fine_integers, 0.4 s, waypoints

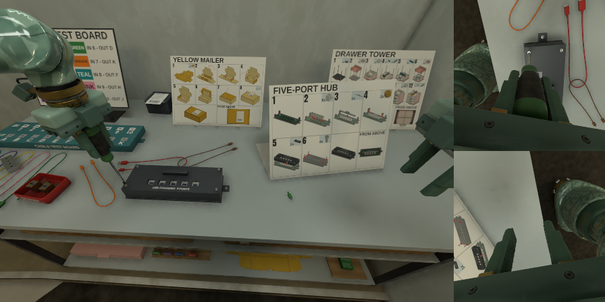R 377 -322 232, 0 0 -100, -100 0 0, 38. L 464 316 197, 0 0 -100, 95 -30 0, 29. Base. Camera 175 4 466, 74 4 -68, 5 -100 0
37691,-32218,23240,22151,-22220,-9,3839,46427,31606,19736,-25362,-18510,-29,2866,0,0,0

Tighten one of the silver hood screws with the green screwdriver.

37697,-32211,23233,22150,-22217,-10,3839,46338,31601,19563,-25373,-18498,-40,1896,2,-14,-4
